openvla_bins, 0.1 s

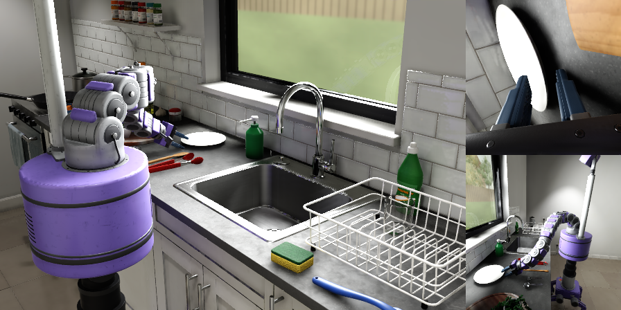R -214 -55 2202, 67 30 68, -39 92 -2, 33. Base. Camera 1613, -2 -94 -33

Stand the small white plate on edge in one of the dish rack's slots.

128 128 128 128 128 128 92 128 128 128
